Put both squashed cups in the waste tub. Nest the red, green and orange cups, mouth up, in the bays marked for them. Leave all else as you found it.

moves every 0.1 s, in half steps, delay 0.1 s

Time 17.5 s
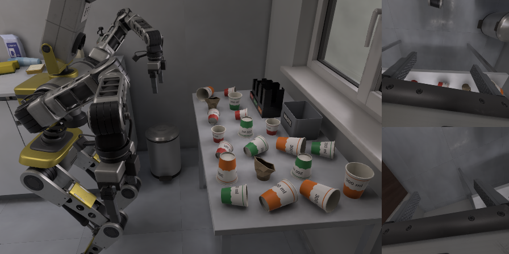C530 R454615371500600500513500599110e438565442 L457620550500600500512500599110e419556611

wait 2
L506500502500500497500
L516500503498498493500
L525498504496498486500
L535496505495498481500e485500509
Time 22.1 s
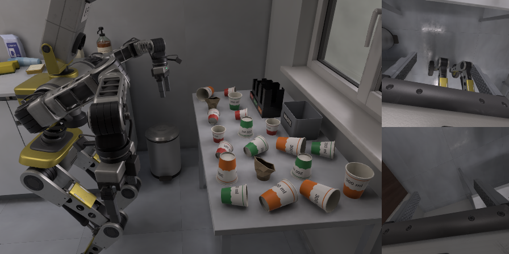C530 R454615372500600500513500599110e438565442 L465630555511598484487486402110e422594624

L514498524519500492500
L509496518513500493500
L505498509508500496500
hold
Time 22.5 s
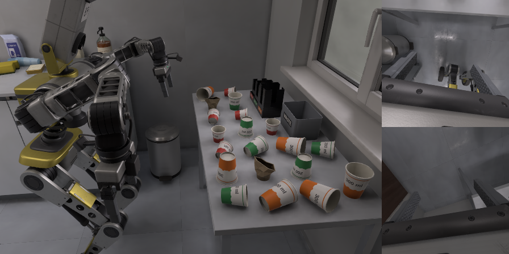C530 R454615371500600500513500599110e438565442 L468630560517598498487500401110e424593622

hold
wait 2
R498500499
R495500496500502500500
R492500494499504502500
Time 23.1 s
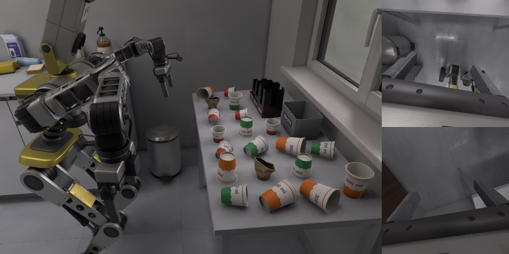C530 R454615371500600500513500599110e438565442 L468630560517599498487500401110e424593622

R489502491497506500500e504510498
R486502489497508500500e506514499 Le497494500
R482502488497510500500e507514495
R478500485497510500500e505514497
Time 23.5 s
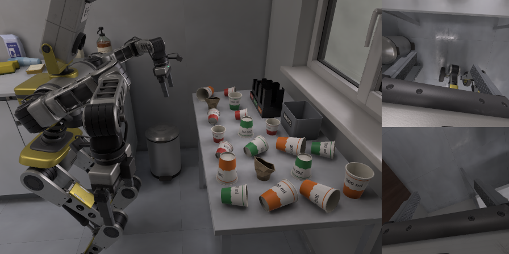C530 R450616369499600498519502598110e439567441 L468630560517598498487500401110e424592622

R475500483496512502500e506516492 L502500501
R474500482494514501500e508520491
R471498479493514499500e508522493 L500500500
R468496479492516501500e508524491
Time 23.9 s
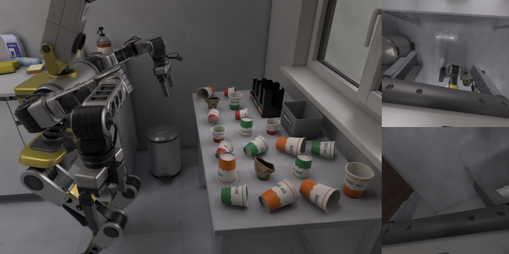C530 R445616365499600494528506596110e441571439 L468630560517599498487500401110e424592622

R466492478490518502500e508524491
R465490477489518501500e508526491
R463488476487518500500e508528491
R463484476484518500500e508536486
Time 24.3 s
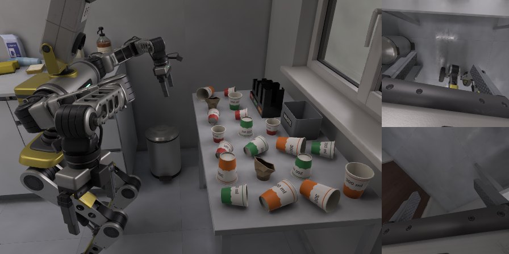C530 R437613360497599486540514590110e442576437 L468630560517598498487500401110e424592622

R462480477483518499500e507536488
R463476478482518501500e507540488
R465472480479516501500e506540487
R467466481477516500500e504540488
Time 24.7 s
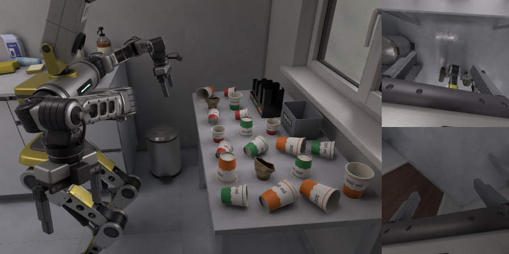C530 R429608355494596473552526582110e444585435 L468630560517598498487500401110e424592622

R468462485473514499500e503542487
R473456489470512499500e503550490
R481452492469510501500e502550491
R485448496467506499500e498550486 Le499500502
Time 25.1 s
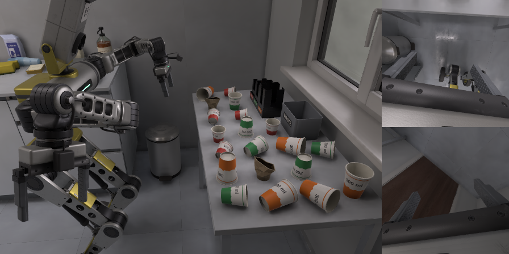C530 R424600353492590456559539571110e444592433 L468629560517598498487500401110e424593622

R493446502466504501500e495552483
R501442508463500501500e494554488
R512442514462496503500e493556492
R522442523461492504500e490558490
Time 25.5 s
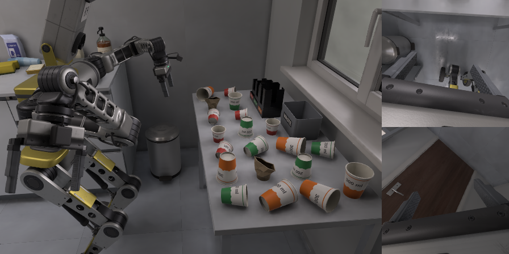C530 R424587354491573432559559555110e443606430 L468630560517599498487500401110e424592622

R533444532459486506500e486560486
R543448542458480507500e483562489
R551454551457476512500e479564488
R558460559459474516500e477558487
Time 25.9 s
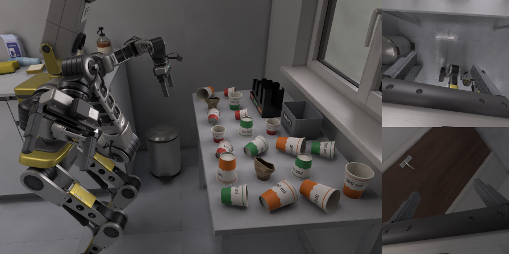C530 R433575363498547412548578541110e440619428 L468630560517598498487500401110e424592622

R562466563458470523500e472554477
R562468563457470535500e468548467
R559470558454474548500e462536452
R555468547451480561500e457522435
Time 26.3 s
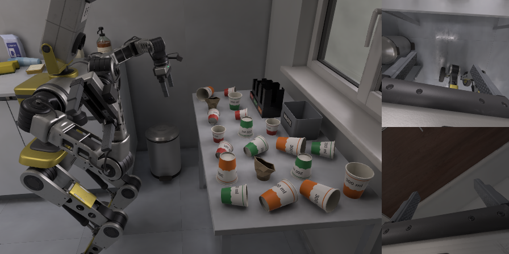C530 R444569375509522403525594524110e435627423 L468630560517599498487500401110e424592622

R545470531448490574500e451506420
R534472512451504581500e449492413
R527478496454516583500e445480412
R521484483455524585500e440472416
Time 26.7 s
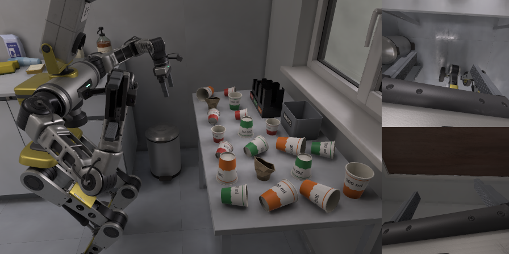C530 R454563381510491401470595488110e425630408 L468630560517599498487500401110e424592622

R517494475458528587500e434468419
R512502466463534588500e429464425
R508508458464540586500e426460433
R503510451461546587500e421456439
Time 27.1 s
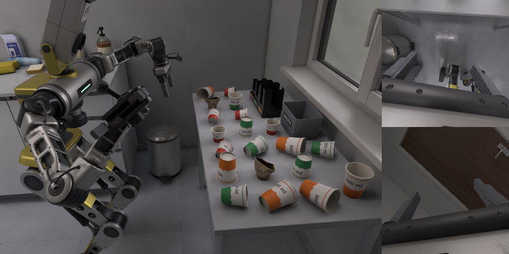C530 R457563374501461408412543481110e407621387 L468629560517598498487500401110e424592622

R502506456455550585500e420452446
R506490477444548576500e429450458
R520474511432538563500e444456471
R538468551420524551500e465462482
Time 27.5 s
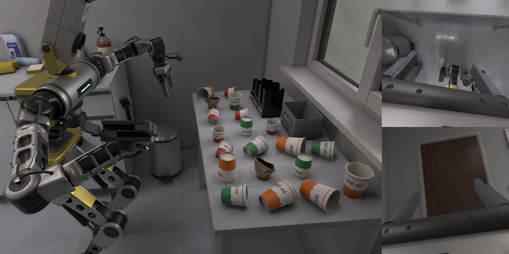C530 R458562369501432426401491507110e395613379 L468629560517598498487500401110e424592622

R557476592414512544500e476472488
R569494622408504541500e489476494
R572520637406500540500e495480496
R568548642407498539500e495480496
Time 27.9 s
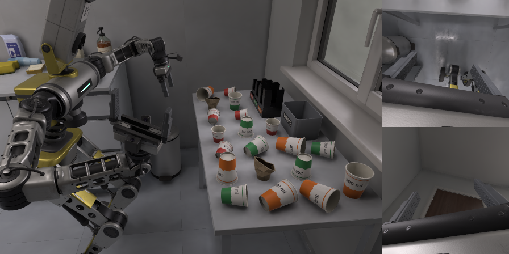C530 R472560393527404489410471533110e389605376 L468630560517598498487500401110e424592622

R560574636410498536500e497484497
R545590623414498531500e497484497
R526596611417496523500e498486499
R506588602425492514500e497482497
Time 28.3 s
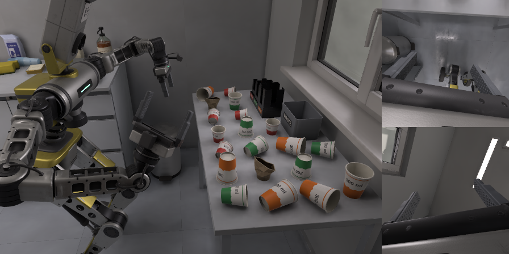C530 R482575416546420540416476548110e389603376 L468630560517599498487500401110e424592622

R486576597432486505500
R466560593440478495500
R449546590448472489500
R434536586451466484500
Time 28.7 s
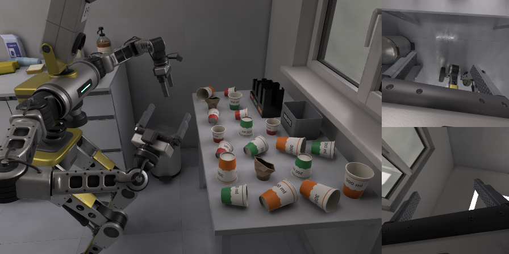C530 R477590436539449577411499545110e388600376 L468630560517599498487500401110e424592622

R425532581454460484500
R420532571455458482500
R414534562455458482500
R416538551455460482500e503494500
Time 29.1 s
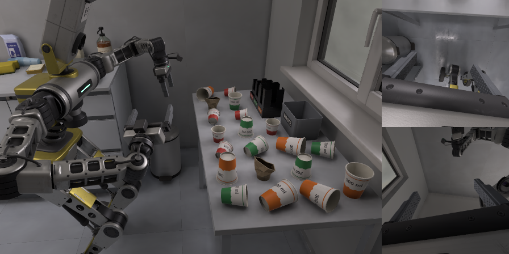C530 R461597452509475596403521515110e389598376 L468630560517599498487500401110e424592622

R420544539455462482500e503498500
R428552526454464484500e507498501
R438554514451468484500e509494502
R448558504451472484500e504492501
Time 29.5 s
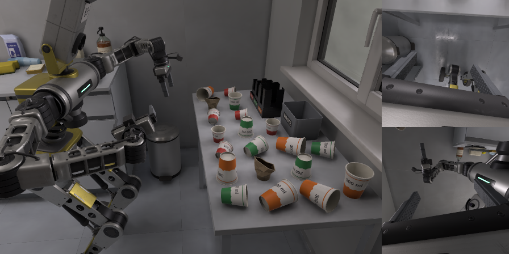C530 R443609460479514597409533475110e390596376 L468629560517598498487500401110e424592622

R457558493451476484500e504492501
R466556485451480484500e504494501
R478552477451484484500e504494501
R487550472453488482500e506496502
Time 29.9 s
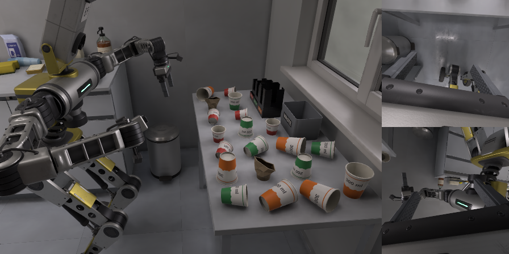C530 R436619458469546584417530453110e390595376 L468629560517598498487500401110e424592622

R495544468455490482500
R500540464455494482500
R507534462458496482500
R511528460461498482500
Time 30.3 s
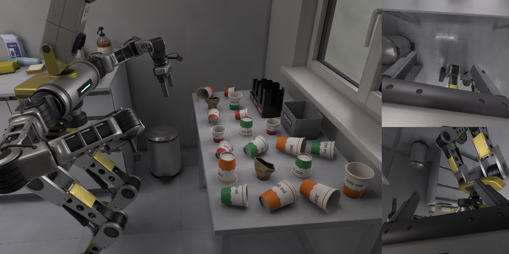C530 R436629450474577559424522438110e391593376 L468630560517599498487500401110e424592622

R517522460461500482500
R518516461464504481500e504502501
R520510462467504481500e500500500
R522508463471504482500e502496501
